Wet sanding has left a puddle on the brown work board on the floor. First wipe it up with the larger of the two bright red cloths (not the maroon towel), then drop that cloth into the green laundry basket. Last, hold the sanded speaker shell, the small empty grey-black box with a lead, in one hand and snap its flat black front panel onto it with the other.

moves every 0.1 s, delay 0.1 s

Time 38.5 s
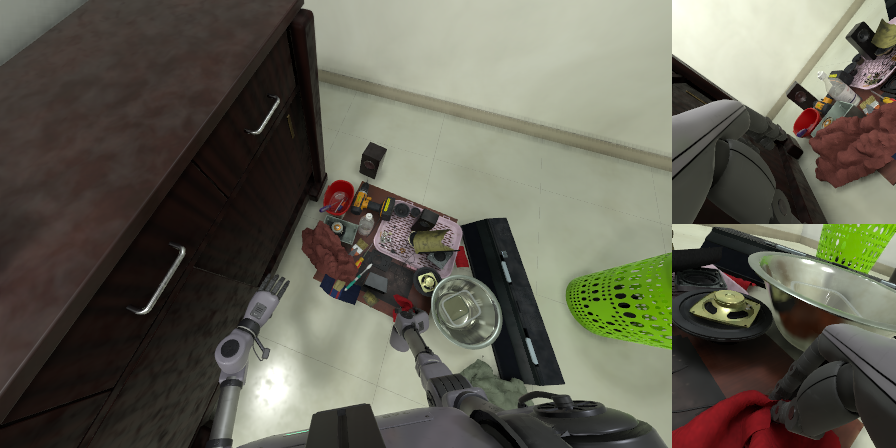C569 R587770248504593536599491510000t514540624i521551626m505549625r489544620l472549609e564651201 L448706263499591542448536423096t515512623i526395624m505394625r484394622l460398603e439639152 E491569

R489501469
R487501483
R488501498
R495501514
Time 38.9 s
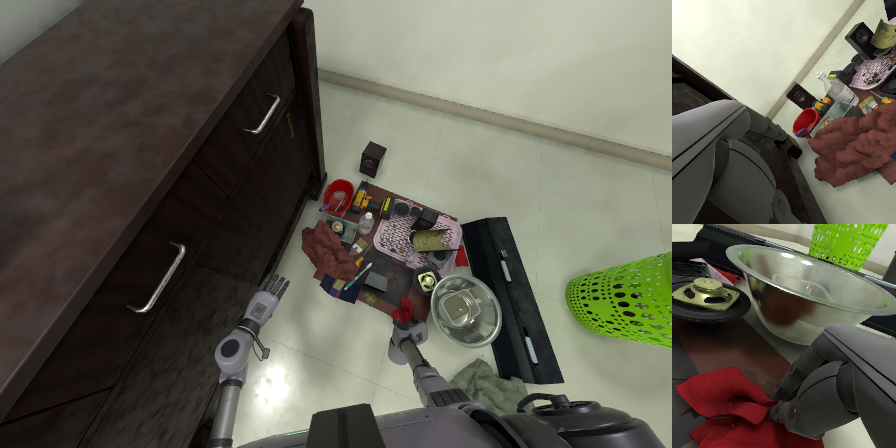C569 R583770241505593536599491510000t514540624i521551626m505549625r489546621l472549609e562651197 L448706262499591542448536423096t515512623i526395624m505394625r484394622l460398603e439639153 E491569

R502501526501500501500
R508501532
R513500530
R514500517
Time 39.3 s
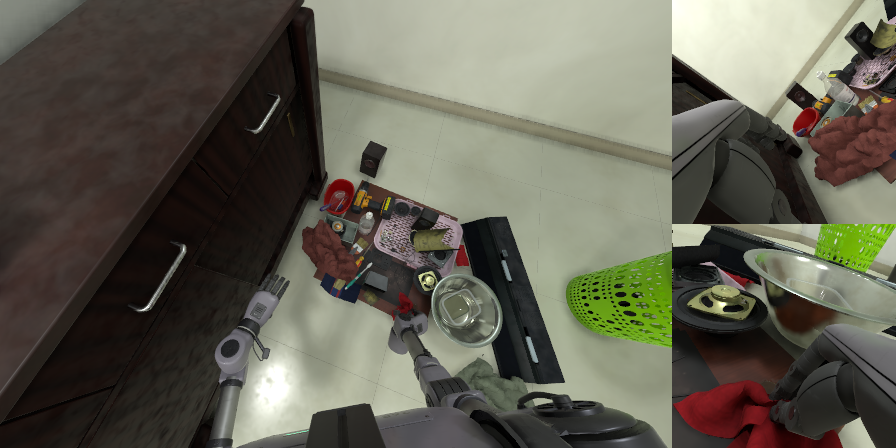C569 R586770251504593536599492510000t514540624i521551626m505549625r490544620l472549609e565652203 L448706262499591542448536423096t515512623i526395624m505394625r484394622l460398603e439639153 E491569

R512500502
R508501483
R502501471
R495501466
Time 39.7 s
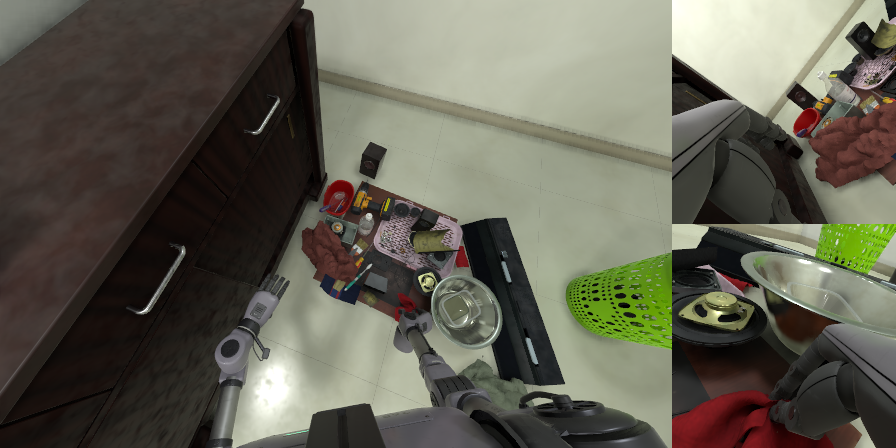C569 R590770247504593537599492510000t514540624i521551626m505550625r489544620l472549609e566651200 L448706263499591542448536423096t515512623i526395624m505394625r484394622l460398603e439639152 E491569

R489501470
R486501484
R486501501
R491501516
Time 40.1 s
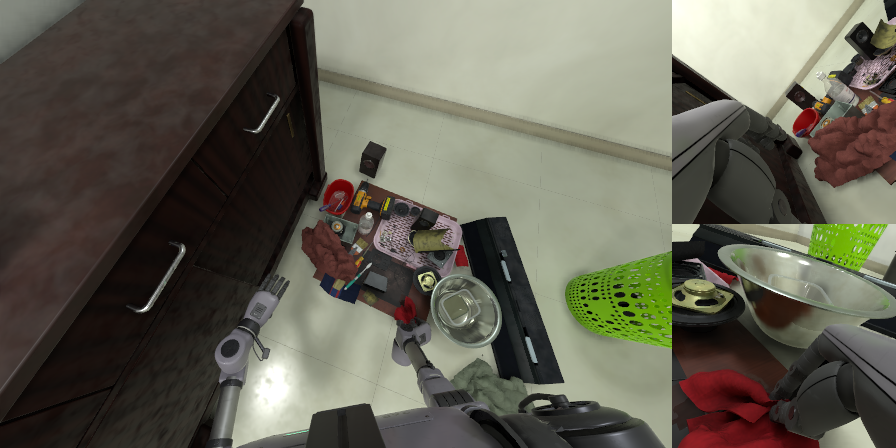C569 R586770240504593536599491510000t514540624i521551626m505550625r489546621l472549609e564650196 L448706262499591542448536423096t515512623i526395624m505394625r484394622l460398603e439639153 E491569

R498501528
R504501534
R508500534
R508500525
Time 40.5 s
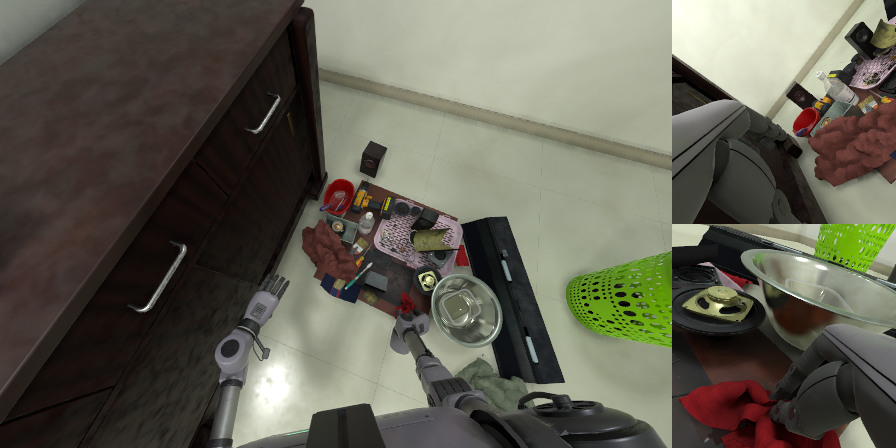C569 R587770252504593536599492510000t514540624i521551626m505549625r489544620l472549609e565652204 L448706262499591542448536423096t515512623i526395624m505394625r484394622l460398603e439639153 E491569

R506500512
R502501492
R499501475
R494501467
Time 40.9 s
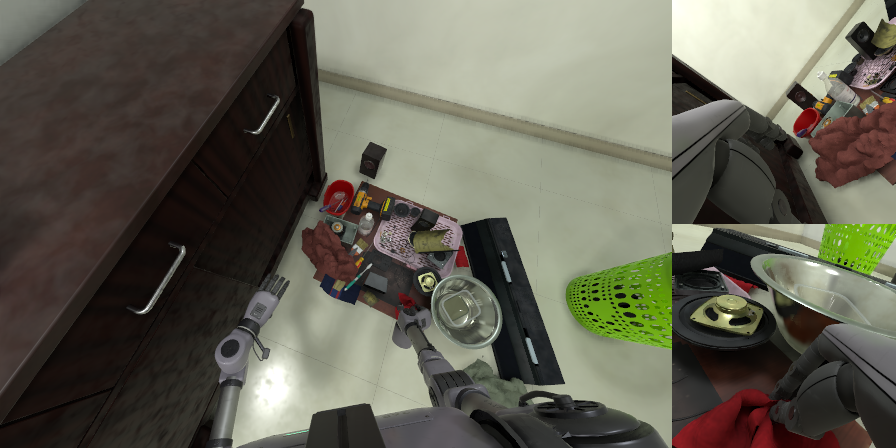C569 R589770251504593537599492510000t514540624i521551626m505550625r489545620l472549609e566652202 L448706263499591542448536423096t515512623i526395624m505394625r484394622l460398603e439639152 E491569

R489501467
R484501474
R481501485
R485501503
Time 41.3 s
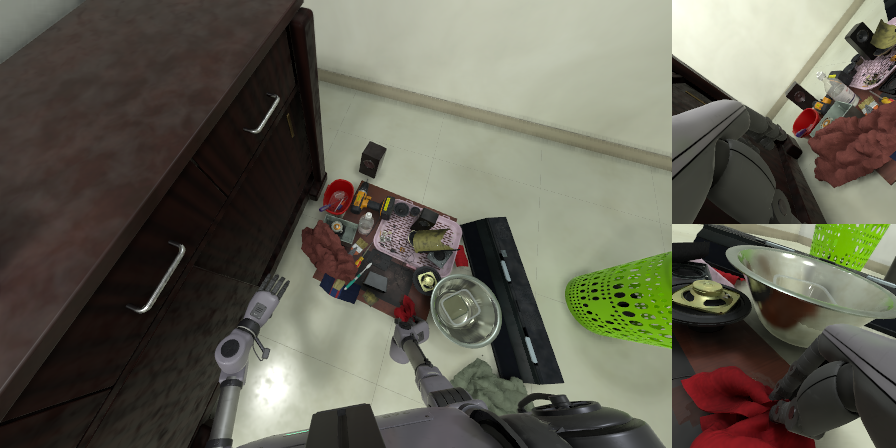C569 R584770241504593536599491510000t514540624i521551626m505550625r489546621l472549609e562651196 L448706262499591542448536423096t515512623i526395624m505394625r484394622l460398603e439639153 E491569

R492501519
R498501530
R504501533
R504501523
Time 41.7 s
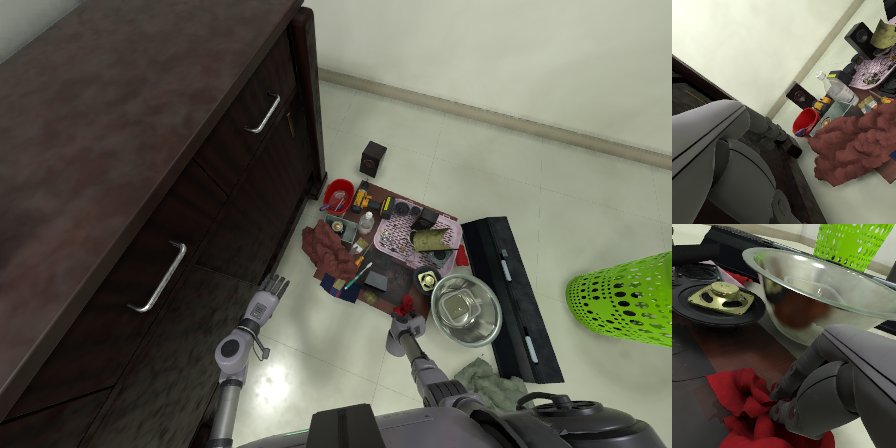C569 R583770250504593536599492510000t514540624i521551626m505549625r490544620l472549609e563652203 L448706262499591542448536422096t515512623i526395624m505394625r484394622l460398603e439639153 E491569

R502500510
hold
hold
R505501511
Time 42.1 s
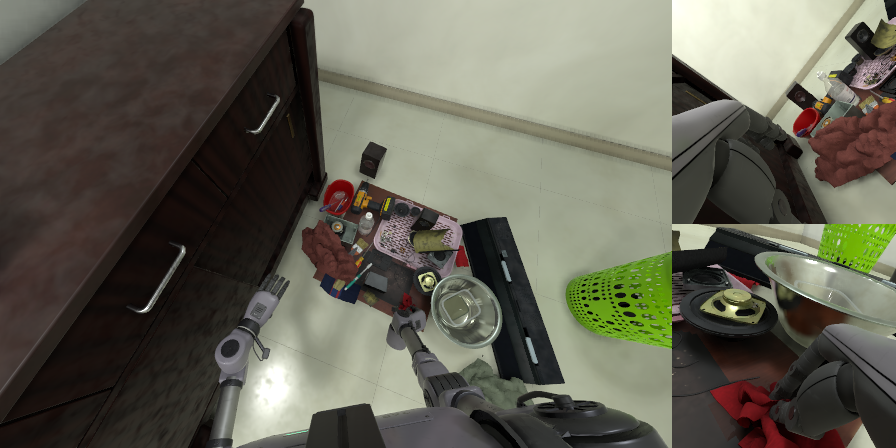C569 R583770252504593536599492510000t514540624i521551626m505550625r489545620l472549609e563652204 L448706262499591542448536423096t515512623i526395624m505394625r484394622l460398603e439639152 E491569

R511501520
R511500514m500488494
R507500498
R500500483
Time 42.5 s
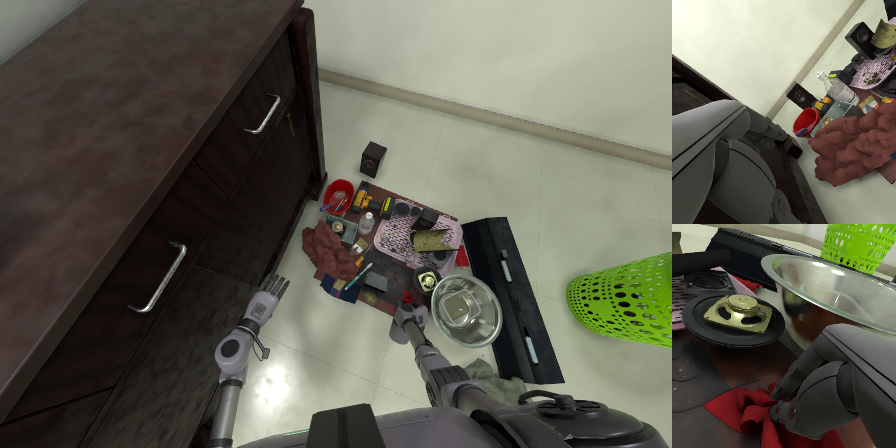C569 R587770256504593536599492510000t514540624i521551626m505549625r489544620l472549609e565652206 L448706263499591542448536423096t515512623i526395624m505394625r484394622l460398603e439639152 E491569

R493501471
R487501465
R484501468
R482501480
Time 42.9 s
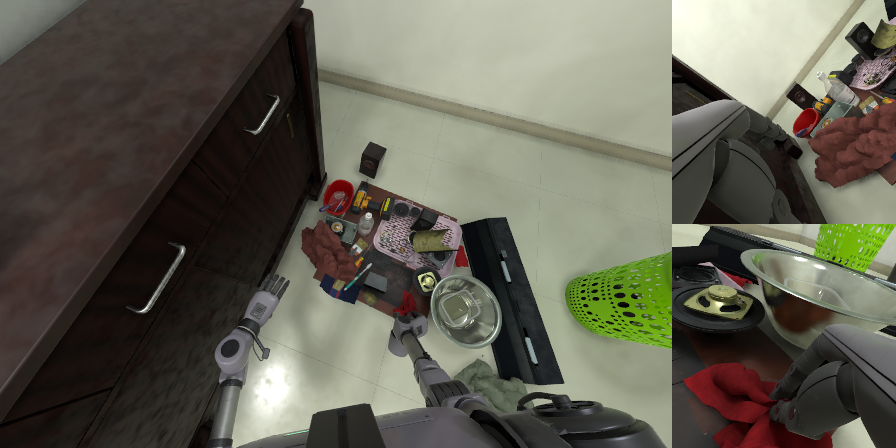C569 R583770244504593536599492510000t514540624i521551626m505550625r489545621l472549609e562651198 L448706262499591542448536423096t515512623i526395624m505394625r484394622l460398603e439639153 E491569

R481501492
R487501509
R494501523
R501501531
